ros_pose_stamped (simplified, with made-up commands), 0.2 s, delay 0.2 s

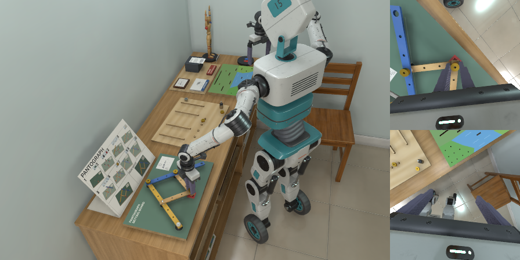R 417 -143 332, 0 0 -100, 0 -100 0, 128. L 5 629 65, 0 0 -100, -100 -4 0, 25. Base. Camera -918 1071 1344, 66 -36 -66, -53 -84 -8
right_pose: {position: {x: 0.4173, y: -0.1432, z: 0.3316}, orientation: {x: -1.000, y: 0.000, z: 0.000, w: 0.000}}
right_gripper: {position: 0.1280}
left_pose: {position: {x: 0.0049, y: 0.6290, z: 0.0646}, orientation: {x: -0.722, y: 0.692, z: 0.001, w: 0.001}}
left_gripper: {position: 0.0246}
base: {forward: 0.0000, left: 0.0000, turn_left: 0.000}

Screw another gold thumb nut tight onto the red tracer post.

right_pose: {position: {x: 0.4173, y: -0.1434, z: 0.3314}, orientation: {x: -1.000, y: 0.000, z: 0.000, w: 0.000}}
left_pose: {position: {x: 0.0052, y: 0.6295, z: 0.0646}, orientation: {x: -0.755, y: 0.655, z: 0.001, w: 0.000}}
left_gripper: {position: 0.0396}
